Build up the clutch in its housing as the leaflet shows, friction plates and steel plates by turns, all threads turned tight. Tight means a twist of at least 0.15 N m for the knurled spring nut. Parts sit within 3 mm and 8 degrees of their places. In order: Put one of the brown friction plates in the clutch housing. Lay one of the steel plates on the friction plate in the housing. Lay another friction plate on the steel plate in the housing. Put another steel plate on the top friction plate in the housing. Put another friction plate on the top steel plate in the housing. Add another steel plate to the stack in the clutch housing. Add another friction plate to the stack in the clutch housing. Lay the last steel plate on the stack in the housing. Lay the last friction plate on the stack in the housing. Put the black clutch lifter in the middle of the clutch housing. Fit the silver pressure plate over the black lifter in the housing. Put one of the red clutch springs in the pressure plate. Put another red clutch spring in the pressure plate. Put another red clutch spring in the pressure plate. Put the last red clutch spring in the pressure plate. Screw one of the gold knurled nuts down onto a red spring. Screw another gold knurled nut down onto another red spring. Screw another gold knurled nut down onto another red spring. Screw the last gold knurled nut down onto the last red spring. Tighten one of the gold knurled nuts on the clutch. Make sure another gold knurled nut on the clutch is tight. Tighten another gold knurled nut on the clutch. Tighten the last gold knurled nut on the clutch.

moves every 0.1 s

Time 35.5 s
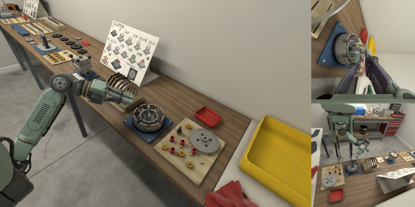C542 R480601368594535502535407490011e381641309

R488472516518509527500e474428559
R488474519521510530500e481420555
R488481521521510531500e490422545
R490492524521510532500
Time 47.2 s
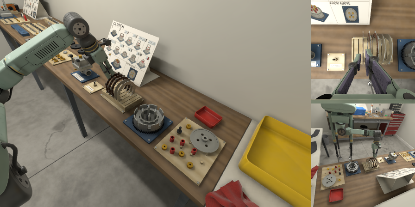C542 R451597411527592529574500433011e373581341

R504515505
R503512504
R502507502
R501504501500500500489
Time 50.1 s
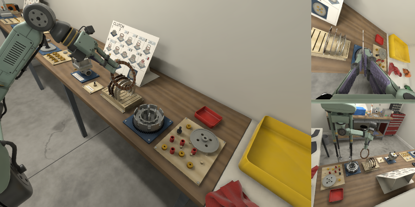C542 R466574380574566515565438456002e368594334

R541533472476494471500e516575482
R540538474476494472500
R537539477478495473500
R531544480480495476500
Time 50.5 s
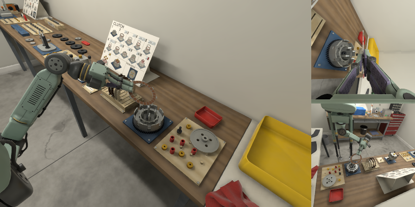C542 R482590370594535505535407487002e377627323

R523544485484496482500
R515536491490498489500
R508527495494499494500
R502514499
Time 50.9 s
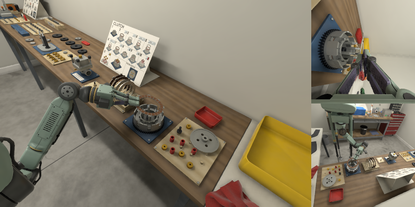C542 R488604366598520505520402501002e390649305

R501505499
hold
R500500500500500500500
hold
R500504500
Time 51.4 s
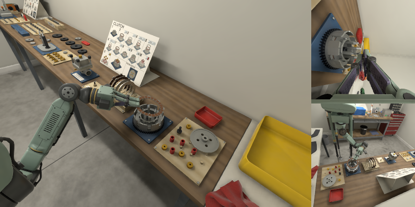C542 R488604366598521505521402501002e390649305

R500510500
R500514500
R500516500
R500515500
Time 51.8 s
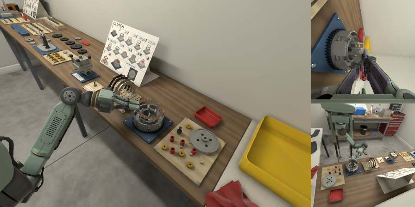C542 R488610366598521505521402501002e393652301

R501513500
R500511500
R500509500
R500506500
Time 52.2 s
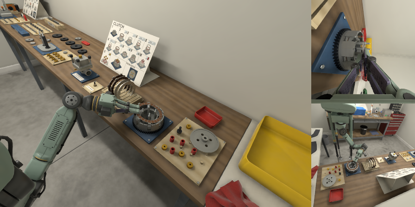C542 R488615366598521505521402501002e396655297

R500503500500500500510
R499502500
hold
hold
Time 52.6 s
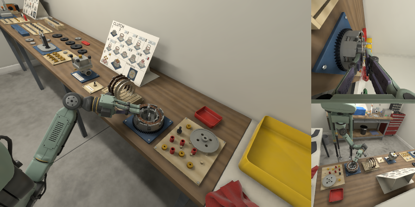C542 R488615366598520505520402501014e396655297

hold
R497501500500500500493
R493500500
R488498499
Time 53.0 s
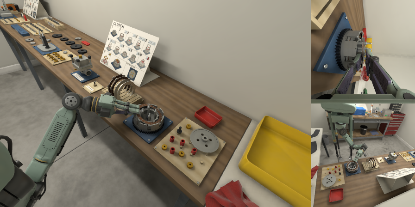C542 R487615366598520505520402501010e396656296

R487497499
R490498499
R494498500
R497493500
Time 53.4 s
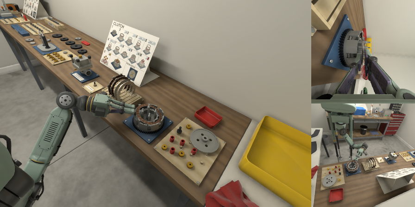C542 R482614366598520505520402501007e395655295

R498488500
R501488500
R505492500
R509498500
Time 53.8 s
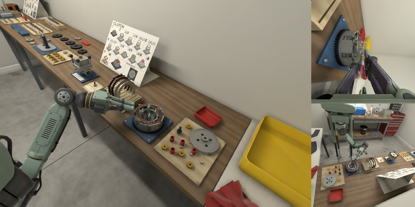C542 R483610366598521505521402501007e392653298

R511503500
R509507501
R505510501500500500500
R502510500
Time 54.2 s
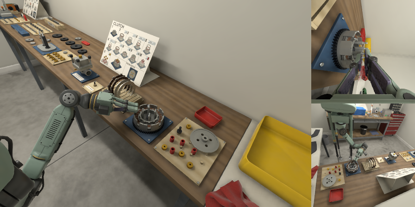C542 R486613366598520505520402501007e394654298

R500508500
hold
hold
R497495500
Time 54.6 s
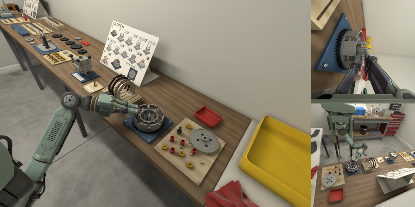C542 R486615366598520505520402501007e395655297

R494488500
R491482499
R491481499
R493484499
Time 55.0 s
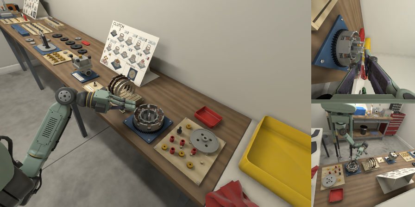C542 R483608366598521505521402501007e391652300

R496490500
hold
hold
R500500500
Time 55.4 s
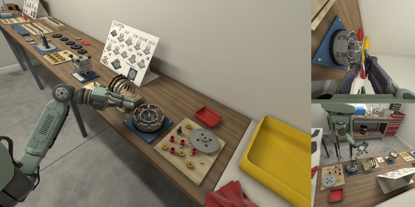C542 R482606366598521505521402501007e390651301

hold
R499499500501500501504
R495492505505503508500
R491483510510505516500
R486475516515508523500e466439556
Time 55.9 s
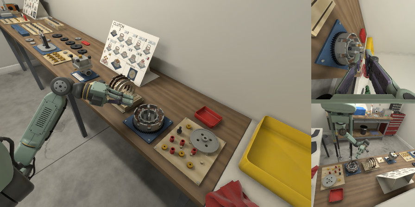C542 R480602368595531503531405493011e383642310

R484472519518509528500
R484475521520510530500
R484481525521511531500
R486491528522511532500
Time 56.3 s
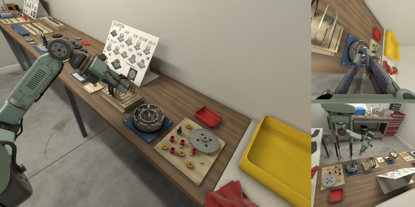C542 R473592377574567504564433462011e373609332

R488501530521510531500
R489507531521510531500
R490509530520509529500
R492508525516507524500
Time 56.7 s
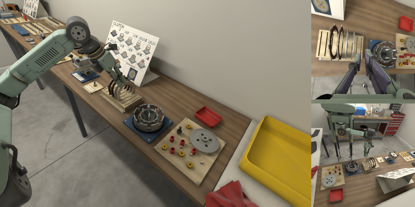C542 R468594390539590520576481437011e376586342

R494506518511505517500
R497504510507503509500
hold
hold
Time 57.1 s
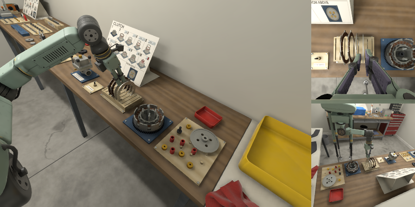C542 R467595395526592528574500432011e378580344

hold
hold
hold
R501504501
R502509503
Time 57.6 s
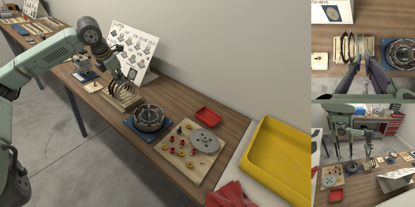C542 R467597395526592529574500433011e378581344

R504514505
R505516505
R504514504501499500500
R503511503
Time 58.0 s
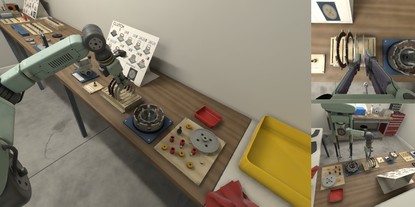C542 R469603397526592529574500433011e378584344

R502507502
R501504502500500500489
R500502501499500500500
R500500500
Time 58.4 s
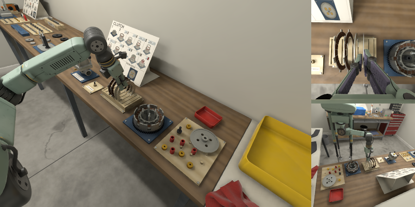C542 R469604398526592528574500433002e379585344

hold
hold
R500486500
R501472499499500499500
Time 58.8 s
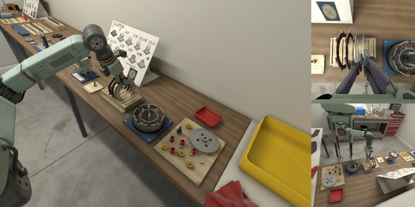C542 R469601398526592528574500433002e379583345

R504462493496498494500
R508459485492496488500
R513468477487493480500e500513499
R516480471483491475500
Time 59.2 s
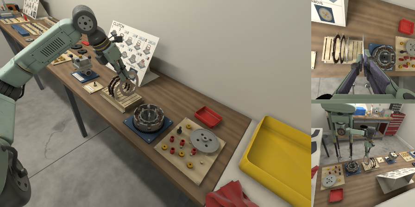C542 R473586390543588518577475441002e380581346

R517491470481490472500
R517494470481490472500
R517500470481491471500
R517508472481491471500
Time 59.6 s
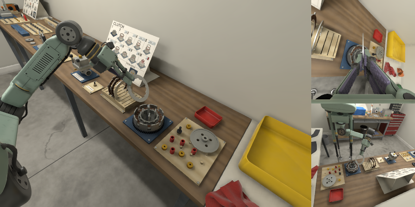C542 R480585378574567505564432464002e378600340

R516516475481491472500
R515523477481490472500
R514531479482491474500
R512535484485493479500
